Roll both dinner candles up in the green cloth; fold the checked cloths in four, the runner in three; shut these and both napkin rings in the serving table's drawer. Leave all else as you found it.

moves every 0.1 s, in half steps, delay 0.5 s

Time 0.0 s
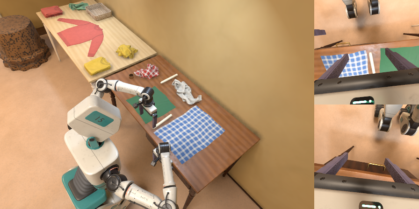C550 R515823389500600500437500578128e520767315 L491789459500600500437500578128e422735486

hold
E510498
E534493
E568487
E599481
E619477
E622476
E606479
E575485
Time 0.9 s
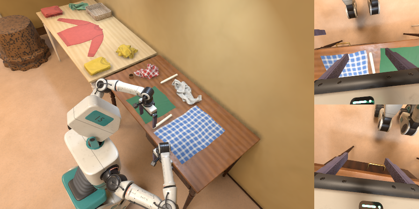C550 R515823389500600500437500578128e520767315 L491789459500600500437500578128e422735486

hold
hold
hold
hold
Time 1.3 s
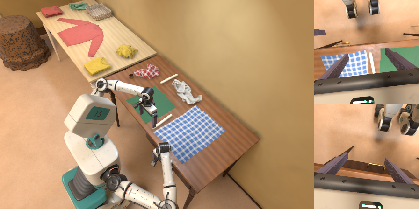C550 R515823389500600500437500578128e520767315 L491789459500600500437500578128e422735486

hold
hold
hold
R500496500 L500496500
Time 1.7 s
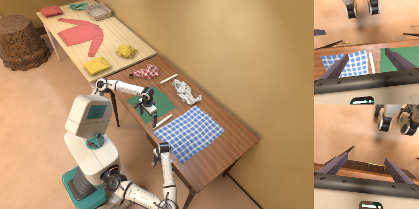C550 R515823389500600500437500578128e520767315 L491789459500600500437500578128e422735486

R500488500e500488500 L500488500e500488500
R500474500e500472500 L500474500e500472500
R500462500e500462500 L500462500e500460500
R500452500e500456500 L500452500e501456497
R500450500e500456500 L500450500e501456497
R500452500e501456502 L500452500e501458497
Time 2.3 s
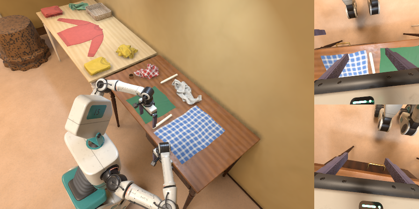C550 R515822389500600500437500578128e520767315 L491788459500600500437500578128e422734486

R500460500e500460500 L500460500e500460500
R500462500e500460500 L500462500e501462502
R500462500e500460500 L500462500e501460502
R500458500e500458500 L500458500e500458500
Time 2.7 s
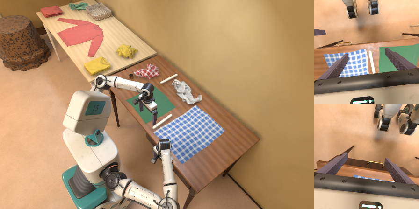C550 R515812389500600500437500578128e520757315 L491778459500600500437500578128e422724485

R500456500e500458500 L500456500e500458500
R500458500e500458500 L500458500e500458500
R500460500e500458500 L500460500e500458500
R500460500e500458500 L500460500e500458500
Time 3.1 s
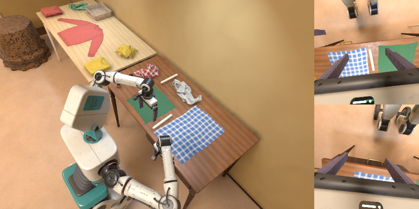C550 R515804389500600500437500578128e520750315 L491770459500600500437500578128e422718485

R500464500e499460498 L500464500e499460503
R500476500e501466497 L500476500e500466504
R500490500 L500490500
R500498500
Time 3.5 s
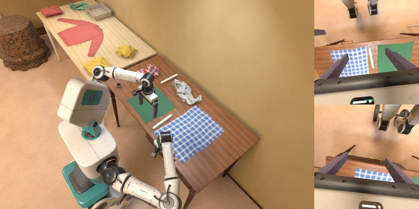C550 R515794389500600500437500578128e520741315 L491761459500600500437500578128e422709485

hold
hold
hold
hold
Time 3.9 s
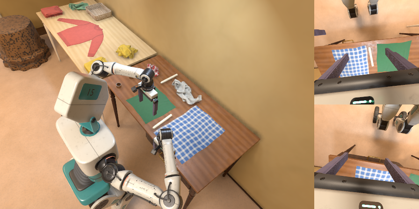C550 R515788389500600500437500578128e520733315 L491754459500600500437500578128e422700486

B500500504
B500500511
B500500519
B500500527
B500500535
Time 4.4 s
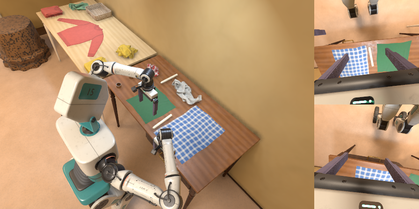C550 R515788389500600500437500578128e520732315 L491754459500600500437500578128e422700486

L499500503 B500500543
R499500503 B500500550
L498500501 B500500556
B500500562
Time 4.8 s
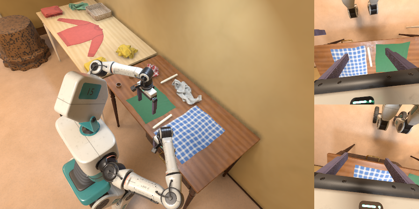C550 R515788394500600500434500575128e523732321 L488754462500600500434500575128e417700487

B500500567
B500500572
B500500576
L498500500 B500500578
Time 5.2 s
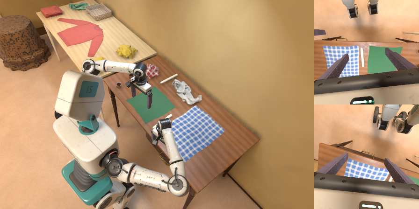C550 R514788407500600500426500567128e530732334 L479754472500600500426500567128e407700488

B500500580
B500500582
B500500583
B500500582
